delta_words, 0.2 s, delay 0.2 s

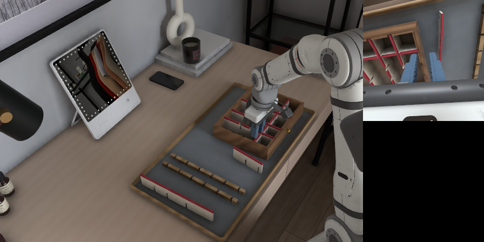R 185 884 919, -5 100 8, -68 3 -73, 20. Camera 1779, -4 67 74, 100 6 0

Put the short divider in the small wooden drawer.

R left 13 down 9 near 43 tipnear 5 cw 1 tipright 3
